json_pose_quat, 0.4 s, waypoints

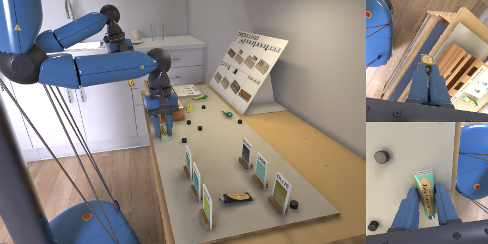R 329 -245 22, 0 0 -100, -97 23 0, 29. L 386 149 141, 17 -4 -99, 99 0 17, 8. Base. Camera -3 -861 387, 50 75 -43, 83 -56 -3
{"right": {"position": [0.329, -0.245, 0.022], "rotation": [0.001, -0.619, 0.786, 0.000], "gripper": 0.029}, "left": {"position": [0.386, 0.149, 0.141], "rotation": [0.072, 0.706, 0.703, 0.046], "gripper": 0.008}, "base": [0.000, 0.000, 0.000]}

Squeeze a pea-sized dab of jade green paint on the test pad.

{"right": {"gripper": 0.023}, "left": {"gripper": 0.000}}
